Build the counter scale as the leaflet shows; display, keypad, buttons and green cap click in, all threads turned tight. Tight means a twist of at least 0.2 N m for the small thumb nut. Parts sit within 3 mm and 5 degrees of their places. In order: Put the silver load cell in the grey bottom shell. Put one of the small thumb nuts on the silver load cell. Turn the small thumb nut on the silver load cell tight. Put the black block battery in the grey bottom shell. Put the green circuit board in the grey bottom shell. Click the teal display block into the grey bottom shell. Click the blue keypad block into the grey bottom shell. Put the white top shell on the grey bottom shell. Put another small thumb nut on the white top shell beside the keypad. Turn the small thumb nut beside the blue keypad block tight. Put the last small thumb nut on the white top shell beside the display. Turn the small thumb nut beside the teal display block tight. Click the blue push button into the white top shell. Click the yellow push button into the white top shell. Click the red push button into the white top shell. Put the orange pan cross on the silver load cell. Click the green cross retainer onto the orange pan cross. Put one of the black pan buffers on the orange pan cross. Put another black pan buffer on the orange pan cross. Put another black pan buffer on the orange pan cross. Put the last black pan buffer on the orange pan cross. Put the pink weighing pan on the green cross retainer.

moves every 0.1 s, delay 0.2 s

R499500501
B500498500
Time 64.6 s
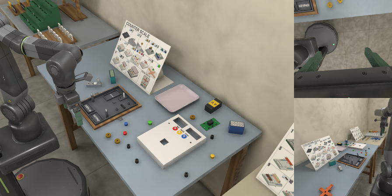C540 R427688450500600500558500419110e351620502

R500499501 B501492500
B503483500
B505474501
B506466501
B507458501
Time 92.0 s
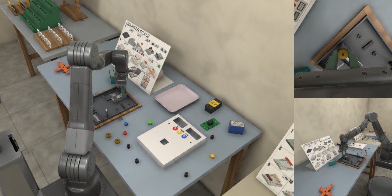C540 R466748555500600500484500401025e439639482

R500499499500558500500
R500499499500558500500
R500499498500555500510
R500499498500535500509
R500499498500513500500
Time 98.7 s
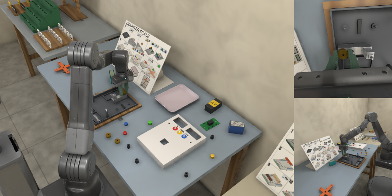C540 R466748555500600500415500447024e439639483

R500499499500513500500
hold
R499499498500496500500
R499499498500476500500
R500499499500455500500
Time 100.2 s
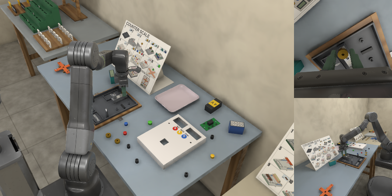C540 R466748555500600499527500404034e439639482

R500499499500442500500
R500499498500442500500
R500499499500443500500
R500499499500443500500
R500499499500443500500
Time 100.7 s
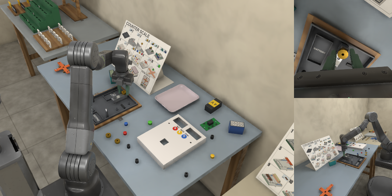C540 R466748555500600500597500477034e439639482

R500499499500442500500
R500499499500442500500
R500499499500443500500
R500499499500443500500
R500499499500442501500
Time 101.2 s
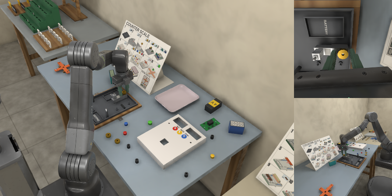C540 R466748555500600500568500573034e439639482

R500500499500442501500
R500500499501443500500
R499499499501443500500
R499498499500446500466
R500499499500466500500
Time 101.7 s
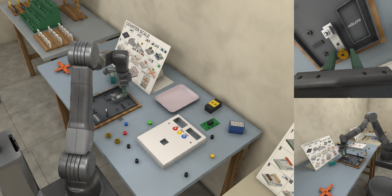C540 R466749555500600500470500595034e439639483

R500499499500487500500
hold
hold
hold
hold
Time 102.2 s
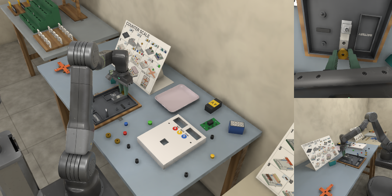C540 R466748555500600499426500568024e439639483

hold
R500499499501524500500
R500499499500547500500
R500499498500557500500
R500499498500557500500
R500499498500557500500
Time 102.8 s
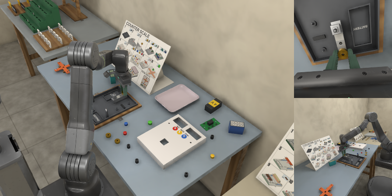C540 R466748555500600500462500593024e439639483

R500499499500558500500
R500499499500558500500
R500499499500557500500
R500499499500557500500
R500499499500558500500
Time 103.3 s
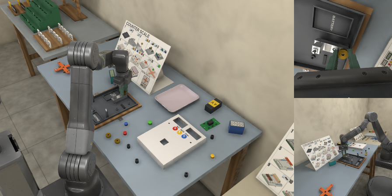C540 R466748555500600500562500578024e439639482

R500499498499558500500
R500499498499558500500
R499499499499557500500
R499499499500557500500
R499499499500558500500
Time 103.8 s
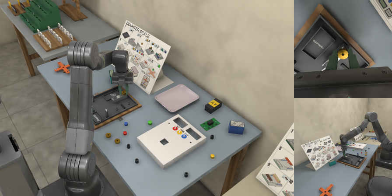C540 R466748555500600500599500484024e439639482

R500499499500558500500
R500499499500557500500
R500499499500557500500
R500499499500558500500
R500499499500558500500
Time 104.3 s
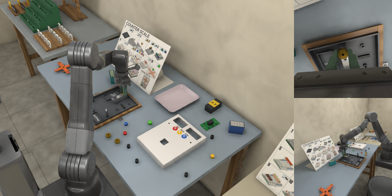C540 R466748555500600500535500406024e439639482

R499499499500558500500
R499499499500557500500
R500499499500557500500
R500499499500558500500
R500499499499558500500
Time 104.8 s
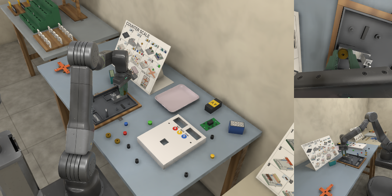C540 R466748555500600500436500423024e439639482

R500499499499554500510
R500499499500534500500
hold
R500499499500502500500
R500500498500496500500
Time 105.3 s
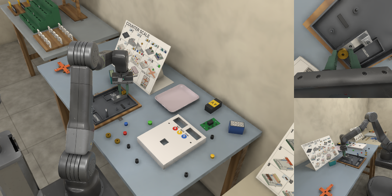C540 R466748556500600500400500496034e439639483

R500500498500476500500
R499499499500455500500
R499499499500445500500
R500499499500443500500
R500499498500443500500
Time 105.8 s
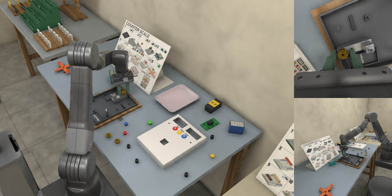C540 R466749556500600500411500454034e439639483

R500499498500443500500
R500499499500442501500
R500499499500442501500
R500499498500443500500
R500499498501443500500
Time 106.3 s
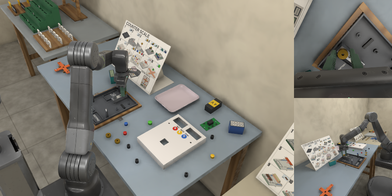C540 R466749555500600500496500400034e439639483

R500499499500442500500
R500499499500442500500
R499499499500443500500
R500499498500443500500
R500499499500442500500
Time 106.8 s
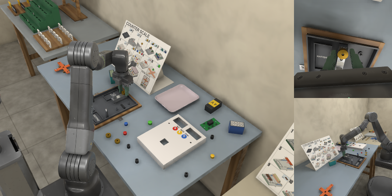C540 R466749555500600500585500447034e439639483

R500499499500442500500
R500499499500443500500
R500499499500443500500
R500499499500442500500
R500499499500442500500
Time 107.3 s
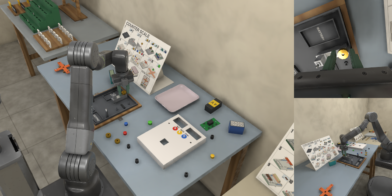C540 R466748555500600500588500548034e439639483

R500499499500443501500
R500499499500443501500
R500499499501443500500
R500499499501442500500
R500499499500442500500
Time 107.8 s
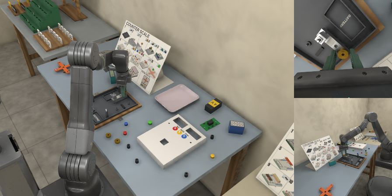C540 R466748555500600499501501600034e439639483

R500500499500447500466
R499499499500466500500
hold
R500499499501498500500
hold
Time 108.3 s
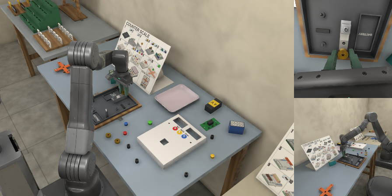C540 R466749555500600499427501568024e439639483

hold
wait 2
R500499499500524500500
R500499499500547500500
R500499499500556500500
R500499498500557500500
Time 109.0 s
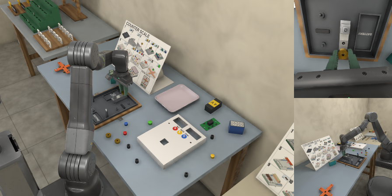C540 R466749555500600500436500577024e439639483

R500499498500558500500
R500499498500558500500
R500499499500557500500
R500499499500557500500
R500499499500558500500
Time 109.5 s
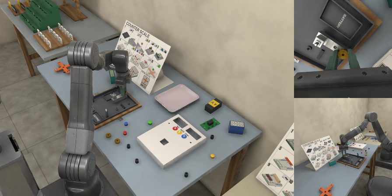C540 R466749555500600500535500594024e439639482

R500499498500558500500
R500499498500557500500
R500499499500557500500
R500499499500558500500
R500499499500558500500
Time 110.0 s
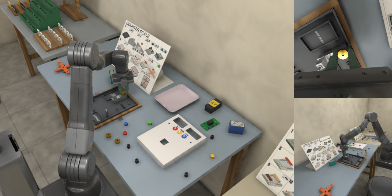C540 R466749555500600500599500516024e439639482

R499499499499558500500
R499499499499557500500
R499499499500557500500
R500499499500558500500
R500499499500558500500
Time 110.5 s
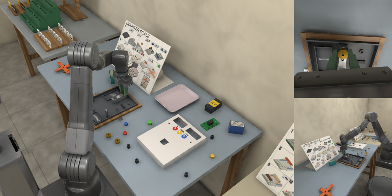C540 R466749555500600500562500422024e439639482

R500499499500557500500
R500499499500557500500
R500499499500558500500
R500499499500558500500
R500499499500557500500
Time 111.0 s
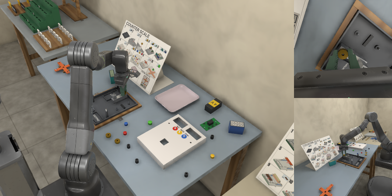C540 R466749555500600500463500407024e439639482

R500499499500557500500
R500499499500554500510
R500499499500535500500
hold
hold
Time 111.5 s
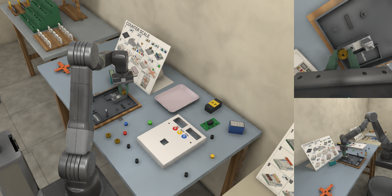C540 R466749555500600500401500485024e439639482

hold
hold
R500499499500496500500
R499499499500476500500
R499499499500454500500
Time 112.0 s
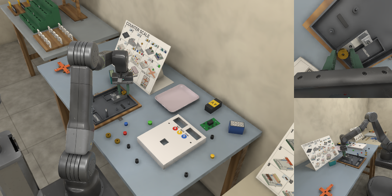C540 R466749555500600500400500496034e439639483

R500499498500443500500
R500499498500441500500
R500499498500441500500
R499499499500441500500
R500499499500441500500
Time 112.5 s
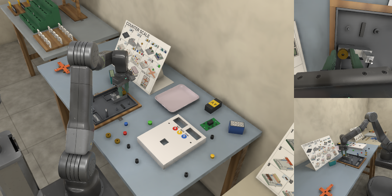C540 R466749555500600500440500420034e439639482

R500499499500440501500
R500499498500440501500
R500499498500441500500
R500499499500441500500
R500499499500441500500
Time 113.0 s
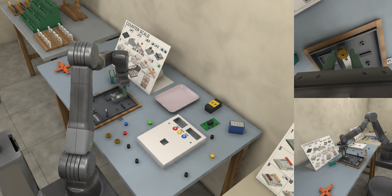C540 R466749555499600500543500410034e439639482

R500500499500441500500
R500499499501440500500
R500499499500440500500
R500499498500441500500
R500499499500441500500
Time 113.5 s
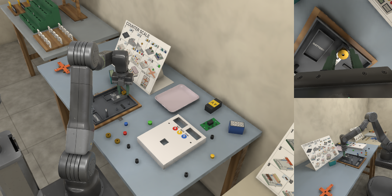C540 R466749555500600500600500497034e439639483

R500499499500445500466
R500499499500465500500
R500499499500487500500
hold
hold
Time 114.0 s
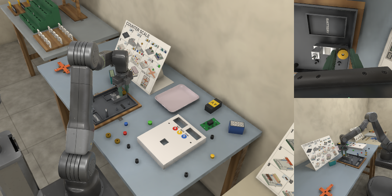C540 R466749555500600499568500573034e439639483

R500499499501500500500
R500499499501504500500
R500499499500524500500
R500500498500547500500
R500500498500558500500
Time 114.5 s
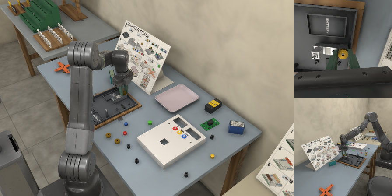C540 R466749555500600500573500569024e439639483

R499500498500560500500
R499500499500561500500
R499499499500561500500
R499499499500561500500
R500500499500560500500
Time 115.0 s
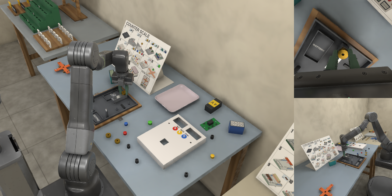C540 R466749555500600500595500470024e439639482

R500500499500560500500
R500500499500561500500
R500500499499561500500
R499500499499561500500
R499500499500561500500
